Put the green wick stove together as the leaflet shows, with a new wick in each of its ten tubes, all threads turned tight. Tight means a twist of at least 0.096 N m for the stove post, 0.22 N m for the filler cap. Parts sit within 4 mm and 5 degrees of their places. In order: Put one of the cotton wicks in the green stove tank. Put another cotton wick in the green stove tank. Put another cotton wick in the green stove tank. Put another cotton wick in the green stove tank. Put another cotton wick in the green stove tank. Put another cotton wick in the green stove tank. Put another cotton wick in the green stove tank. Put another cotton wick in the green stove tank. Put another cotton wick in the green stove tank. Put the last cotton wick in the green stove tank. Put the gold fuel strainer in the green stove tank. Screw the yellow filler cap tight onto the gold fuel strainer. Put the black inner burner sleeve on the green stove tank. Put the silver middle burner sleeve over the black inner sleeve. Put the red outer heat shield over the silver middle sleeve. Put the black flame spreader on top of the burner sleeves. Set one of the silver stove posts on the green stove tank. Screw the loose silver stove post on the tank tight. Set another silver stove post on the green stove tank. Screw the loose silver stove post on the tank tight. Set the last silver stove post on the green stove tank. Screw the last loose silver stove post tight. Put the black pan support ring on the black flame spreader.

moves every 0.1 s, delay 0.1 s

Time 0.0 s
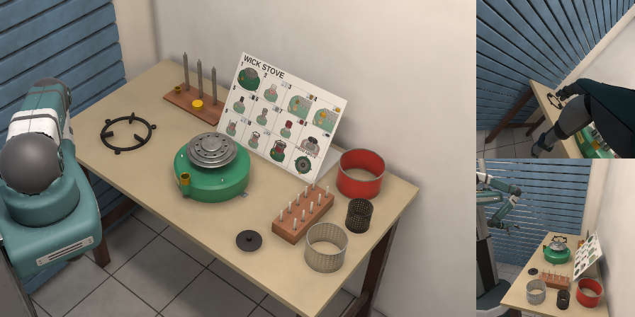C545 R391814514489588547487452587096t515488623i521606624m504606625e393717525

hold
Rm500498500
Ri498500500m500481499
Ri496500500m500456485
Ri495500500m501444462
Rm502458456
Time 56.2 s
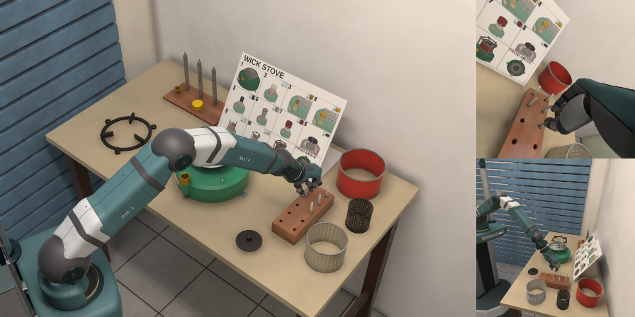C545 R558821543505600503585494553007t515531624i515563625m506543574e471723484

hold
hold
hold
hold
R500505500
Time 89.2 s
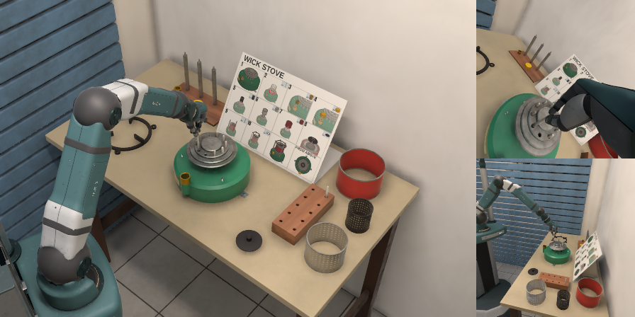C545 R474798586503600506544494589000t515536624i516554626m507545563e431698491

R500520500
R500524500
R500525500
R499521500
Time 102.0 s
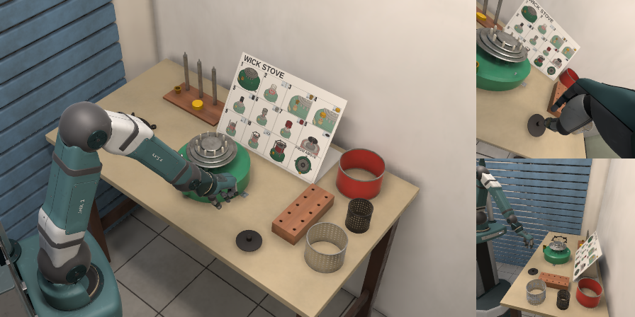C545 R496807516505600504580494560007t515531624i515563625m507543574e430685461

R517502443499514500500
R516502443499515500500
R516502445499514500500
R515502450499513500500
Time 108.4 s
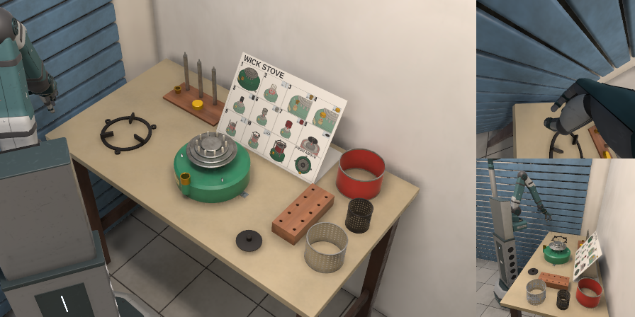C545 R350808634500600506490494599007t515531624i515563625m507543574e362684552

B513500500
hold
hold
hold
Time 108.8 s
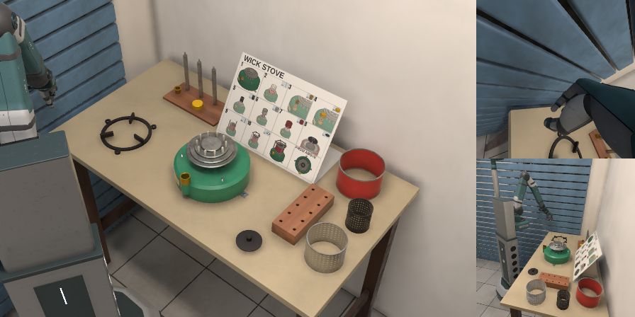C545 R350808635500600506490494599007t515531624i515563625m507543574e361684555

hold
R501501501500500500500t500498500i500502500
R507502505500501500500t500489500i500512500
R515504510500503499500i500511500
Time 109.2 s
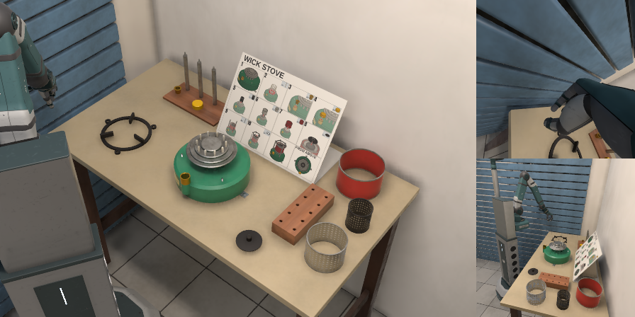C545 R351809636500600506491494599015t515525624i515569625m507543574e361684556

R525507518500505499500
R534510524500507498500
R541512529500507497500
R544513531500507497500
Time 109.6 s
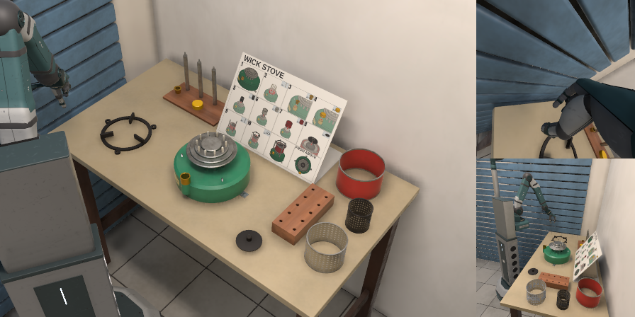C545 R363812645503600506499494600023t515520624i515574625m507543574e364688565

R546513531500507497500
R546512531500507497500
R546512531500506497500
R546513531500505497500
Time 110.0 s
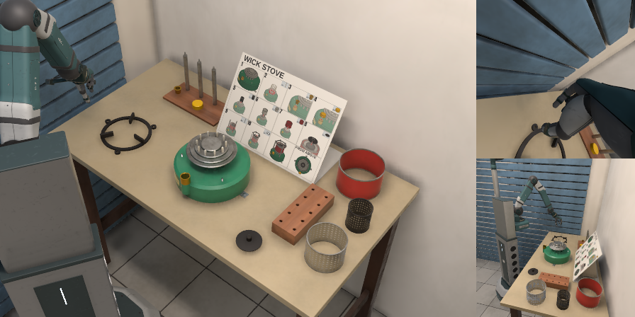C545 R383818659507600504509495599024t515520624i515574625m507543574e371694577

R546513531500505497500
R546512531500505497500
R546512531500504497500
R546513531500503497500
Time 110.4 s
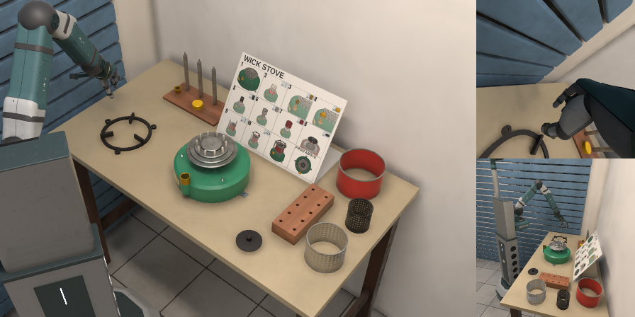C545 R399823671510599503515495599024t515520624i515574625m507543574e379703587

R546513531500503497500
R545513531500503497500
R545512531500502497500
R545512531500502497500
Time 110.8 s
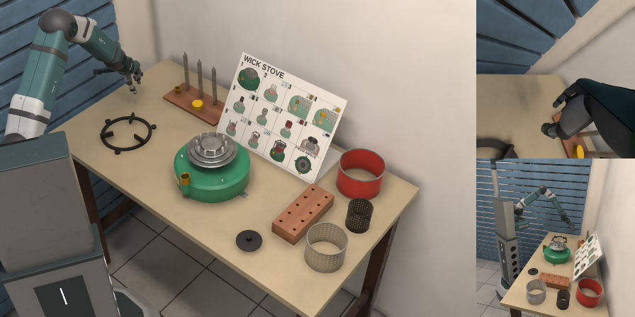C545 R417828683514599501518496598024t515520624i515574625m507543574e387714596

R545512531500502497500
R544513531500502497500
R542512529500501497500
R537511526500501497500
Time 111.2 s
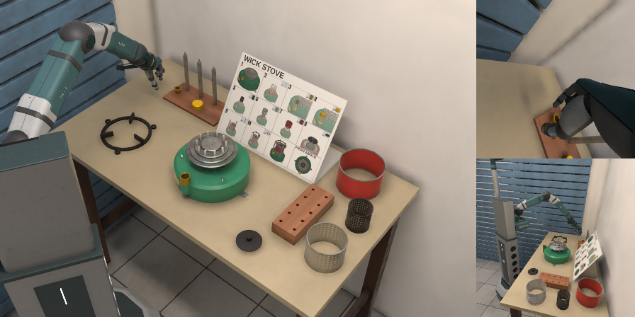C545 R435834696518598500520497598024t515520624i515574625m507543574e395729603

R528508520
R519505514
R509502507
hold
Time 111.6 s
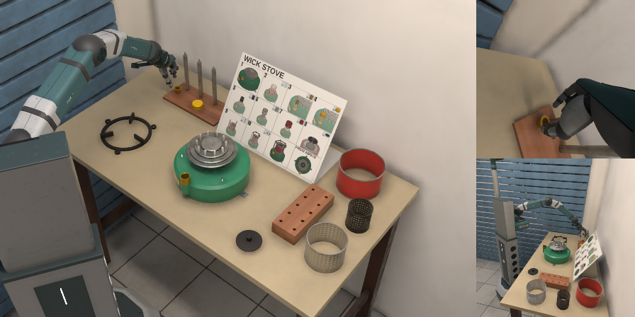C545 R444836702519598499521497598024t515520624i515574625m507543574e398739605

R501499500
hold
R500500500500500500500
R500500500
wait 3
R504503498
R507506497500501500500
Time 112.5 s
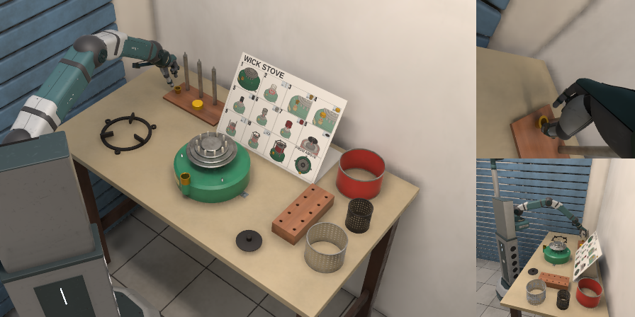C545 R444836702519598500521496598024t515520624i515574625m507543574e399740605

R508511497
R506514498500501500500
R504516499
R502516499
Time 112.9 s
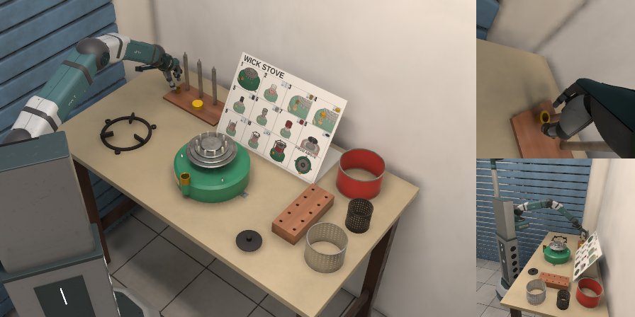C545 R447842701519598499523496597024t515520624i515574625m507543574e400744606

R500514500
R499511500
R499506500
R500502500
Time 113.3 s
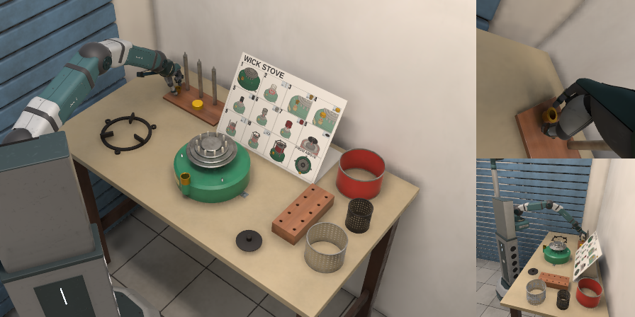C545 R447846701519598499523496597024t515520624i515574625m507543574e401747606

hold
Rt500505500i500496500
hold
Rt500505500i500496500
Rt500504500i500496500
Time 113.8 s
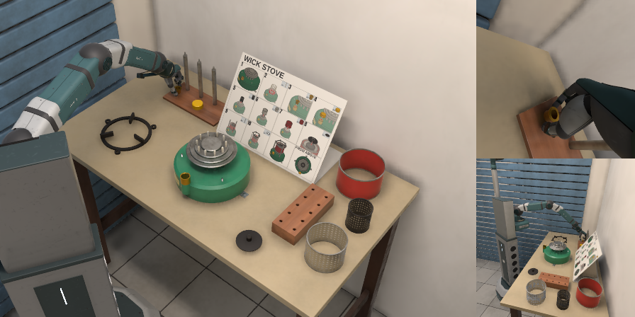C545 R447846701520598499523496597018t515524624i515571625m507543574e401747607

Rt500504500i500496500
Ri500496500
Rt500504500i500496500
Rt500504500i500496500
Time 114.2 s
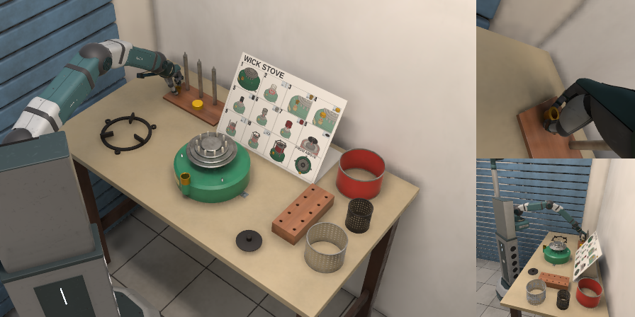C545 R447846701520598499523496597012t515528624i515567625m507543574e401747606

Rt500504500i500495500
Rt500499500i500499500
Rt500503499i500496499m500500499
Rt500504498i500495498m500500497
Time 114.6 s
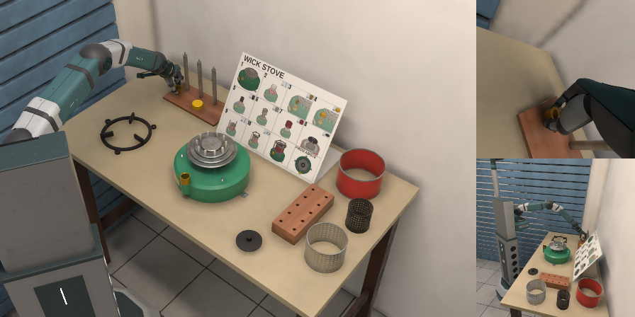C545 R447846701520598499523496597010t515529625i515564626m507543574e401747606

R500495500t501507499
R500487500i501495499m500500497
R499480494m500500497
R498478483500501500500t500505499m500500497
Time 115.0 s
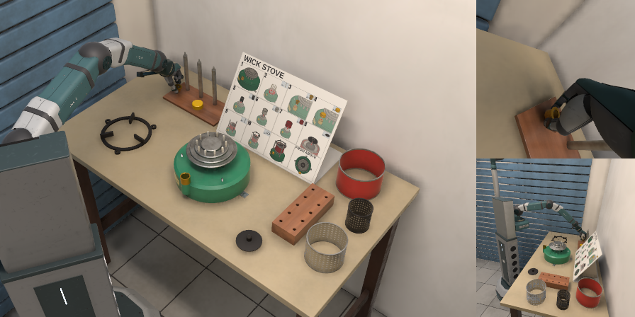C545 R447842700520598499523496597008t516531624i515564625m507544570e400743606

R496479469500502500500m500500497
R494482456500502500500
R493485447499503500500
R493488443499504500500
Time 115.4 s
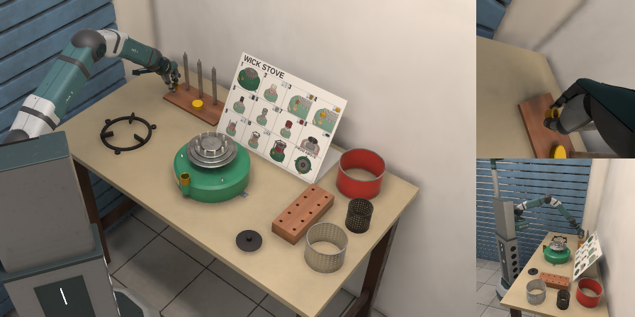C545 R445834684520598499526495597008t515531624i515564625m507544567e399725598

R493490443499504501500
R493492443499504500500
R494493443499504500500
R494493443499505500500
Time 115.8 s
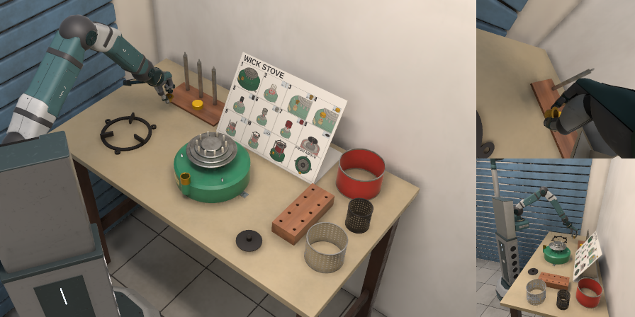C545 R441831661520598498531495595008t515531624i515564625m507544567e397710587

R494493442499505501500
R494493442499506501500
R497492442499506500500
R499492442499507500500
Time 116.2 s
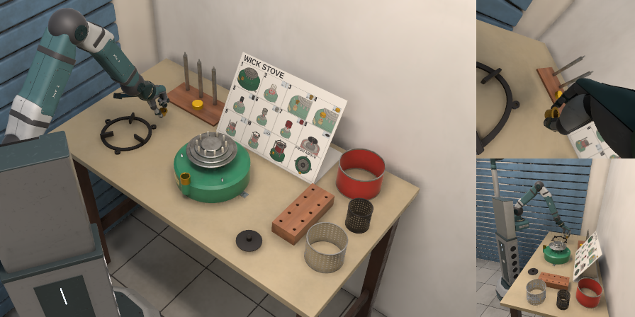C545 R439827637520598497538495592008t515531624i515564625m507544567e395700576

R502492442499508501500
R506491442499510501500
R511490443499511500500
R515490444499512500500
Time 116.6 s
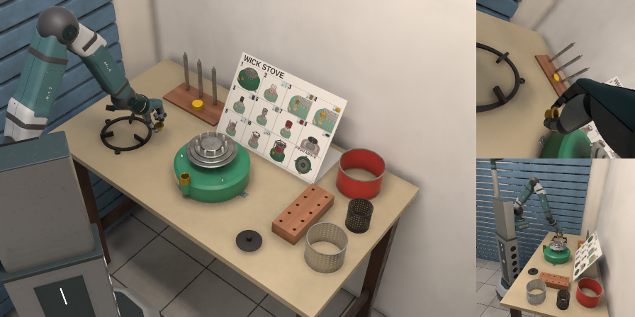C545 R440823614519598494550496586008t515531624i515564625m507544567e393693563

R519490445499514500500
R524489446499515500500
R529488448499516500500
R534488450499516500500
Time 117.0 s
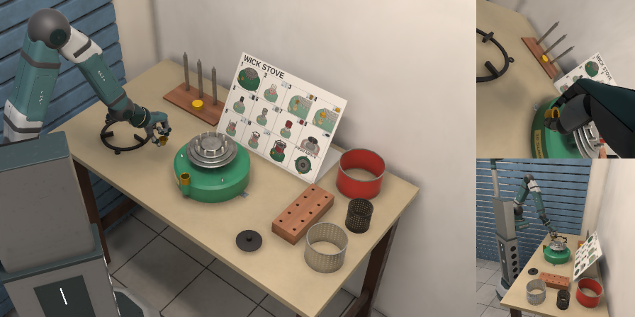C545 R446819596517598491564496577008t515531624i515564625m507544567e392688552

R536490451499516500500
R537493451499516500500
R534499455499514500500
R528507463499511499500
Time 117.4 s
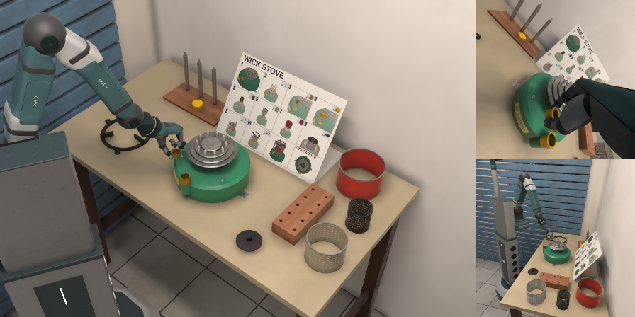C545 R459816577514598488579496561008t515531624i515564625m507544567e394688545

R519514475499507499500
R510518486
R504515494
R502507497500501500500
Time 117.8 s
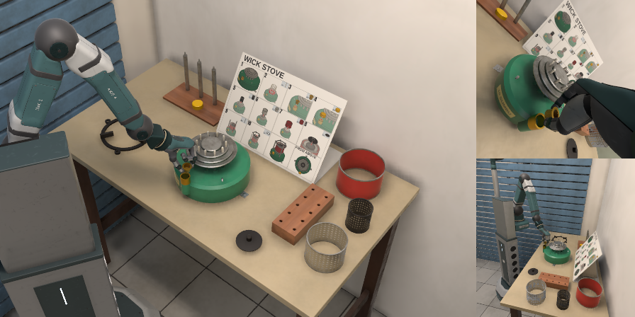C545 R465822569513598486584497554008t515531624i515564625m507544567e401691545

hold
hold
R500500500
hold
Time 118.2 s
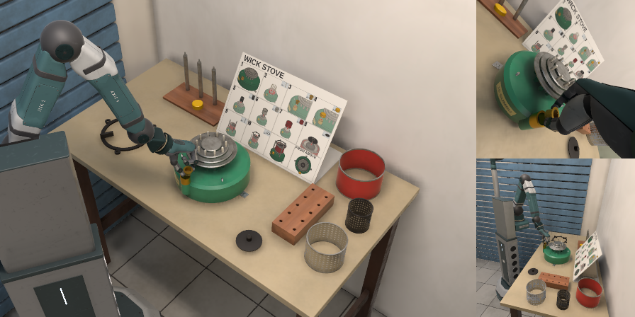C545 R466823568513598486584497553008t515531624i515564625m507544567e402691545

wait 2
R497501500496494496500
R494502500492488493500
R493503501491485492500
R493504501491486493500
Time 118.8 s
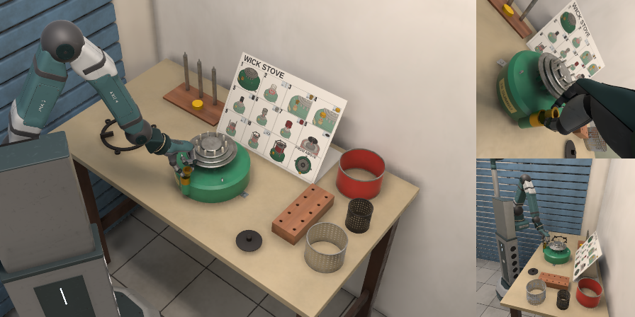C545 R465823568521596481578495563008t515531624i515564625m507544567e402691546

R495505500494491495500
R497506500t499503499i500496499
R499504500t500501500i500499500
R500503501t500499500i500501500
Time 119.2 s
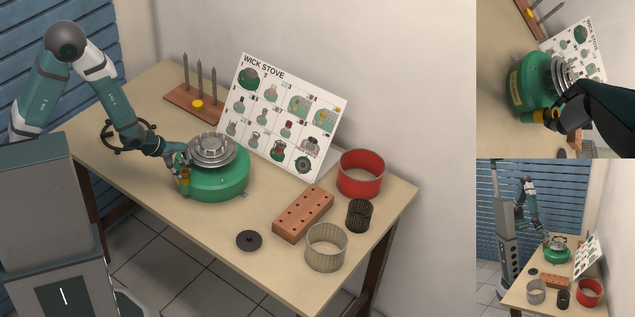C545 R463825568529593477570496571008t515530624i515564625m507544567e404693547

Rt500497500i500503500
R500499500t500495500i500505500
R500491500t501490500i500509500m500500502
R500483501i500506500m499501504
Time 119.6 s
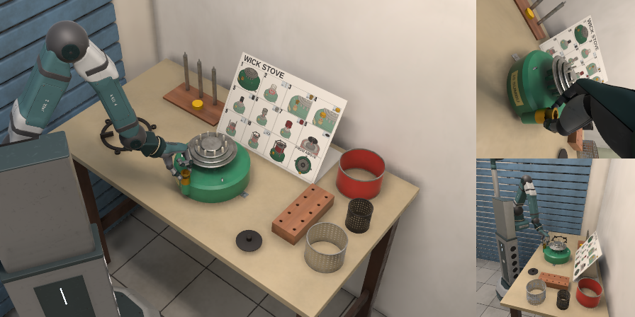C545 R463824568528593477571496571016t515525625i515569626m507544567e403692547

R496480506500498500500t500496500m499500506
R491482513500496500500t500496500i500504500
R483491525501494501500t500494500i500507500m500500502
R476500536503492503500i500506500m500500502
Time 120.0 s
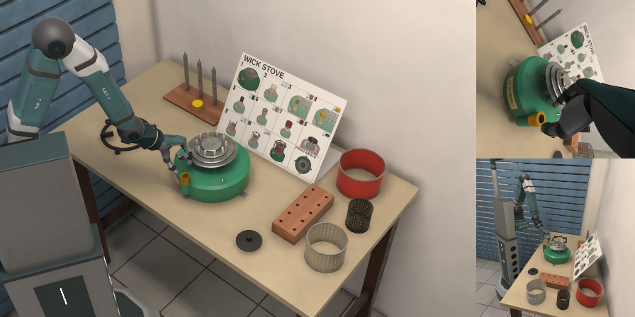C545 R460817573529593479567496574026t515518625i515576626m506544573e395688546

R472508543503491504500t500496500
R473513547504491504500
R477514550504492504500
R483514553504492505500
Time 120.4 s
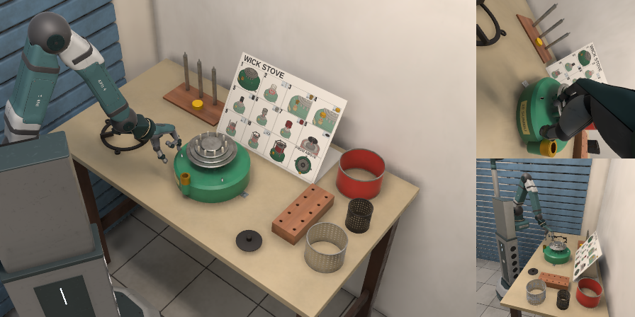C545 R451821589527595486559495581032t515514625i515579626m506543574e395690554

R490513556503494505500
R496512558504495505500
R501511558503497505500
R505510557503498505500
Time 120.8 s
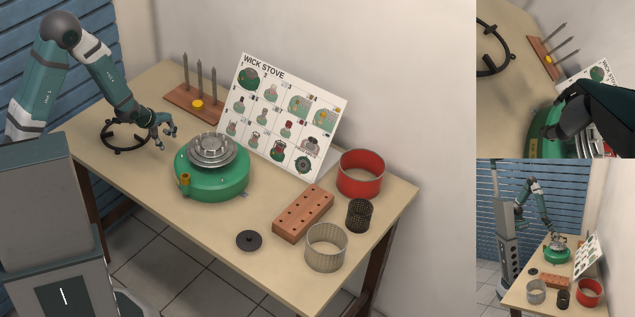C545 R448826611521597492552496585032t515514625i515579626m506544574e399696566

R509509557503499505500
R512509557503500504500
R515508555503501504500
R516508555503502505500
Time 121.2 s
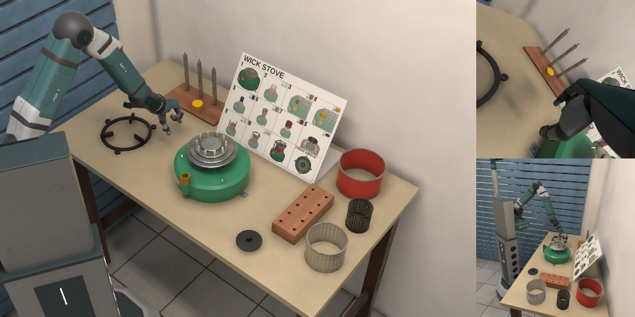C545 R452830634515599495552497586032t515514625i515579626m506544574e403705577

R517508554503502505500
R517508554503502504500
R518507554503503504500
R518507553502503505500
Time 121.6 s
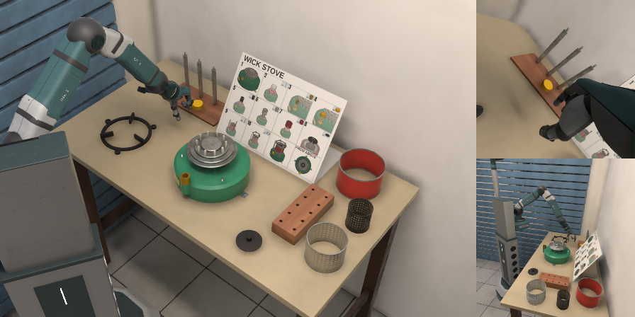C545 R460834658507600498555498583032t515514625i515579626m506544574e407717587

R517507550502503504500
R515507546502503503500
R512505535502503502500
R508503523502502502500
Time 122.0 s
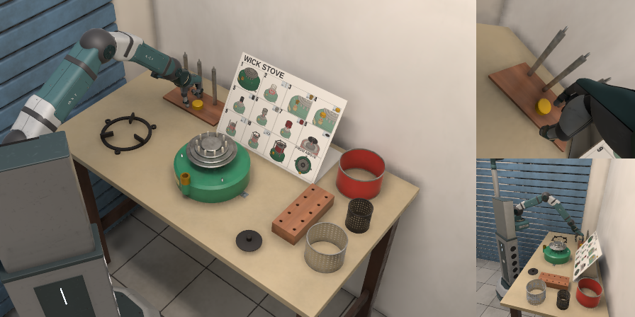C545 R466836675501600499558500581032t515514625i515579626m506544574e410731595

R505501511
hold
hold
R500500500
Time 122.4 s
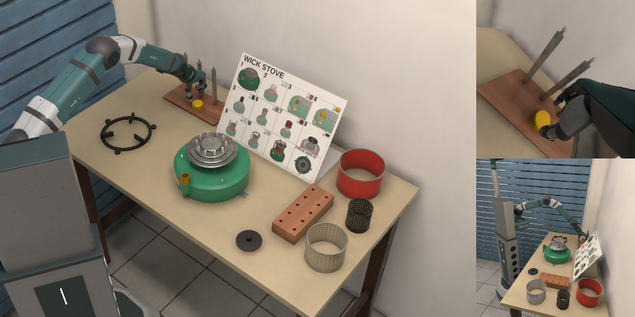C545 R467837679500600500559500581032t515514625i515579626m506544574e410734596

R500500500500500500500
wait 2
R500507500
R500514500
R501519500
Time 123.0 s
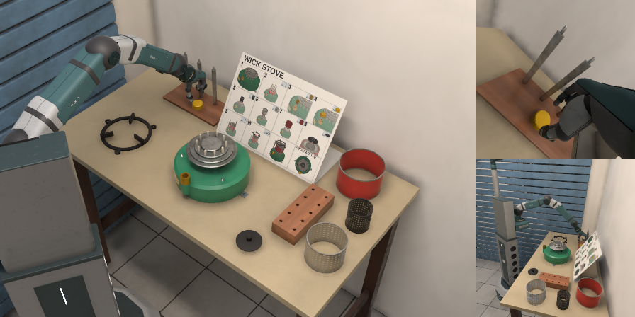C545 R467840680500600500559500581032t515514625i515579626m506544574e411735596

R501519500
R500516500
R500513500
R500507500
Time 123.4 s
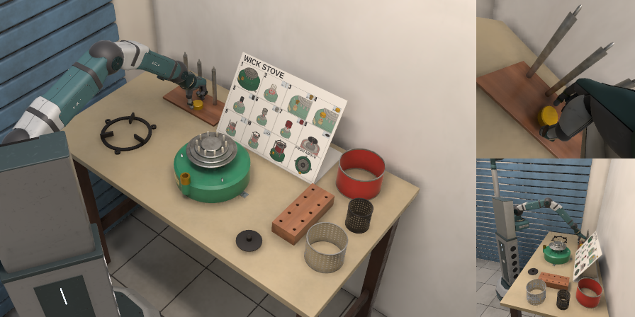C545 R467846680500600500559500581032t515514625i515579626m506544574e412740598

hold
hold
Rt500506500i500495500
hold
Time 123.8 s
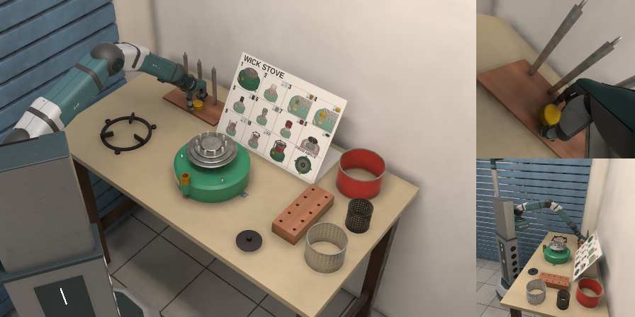C545 R467847680500600500559500581031t515515625i515579626m506544574e412741598

Rt500506500i500495500
Rt500505500i500494500
Rt500504500
Rt500501500i500498500
Rt500505499i500494499m500500499
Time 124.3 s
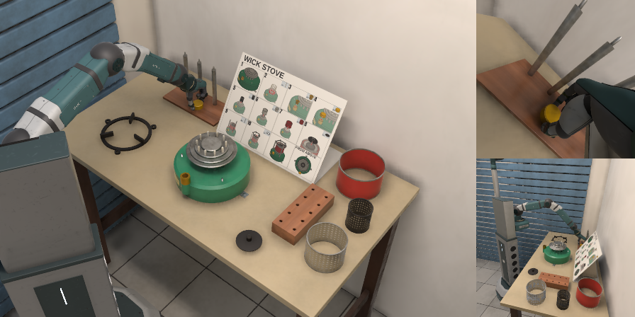C545 R467847680500600500559500581022t515521625i515573626m506543574e412741598

Rt501510498i501490498m500500497
R500499500t501512497i501488497
R500490500t500513497i501487497m500500497
R500480498m500500497
R498469488500501500500m500500497
R495464475500502500500t501513498m500500497
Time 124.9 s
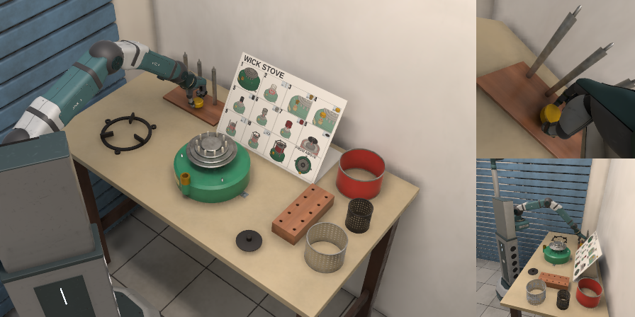C545 R467842679500600500559500581021t515522624i515572625m506544570e411734596

R492465461500503500500
R491472452500504500500m500500497
R490478447499504500500
R490482444499505501500m500500497
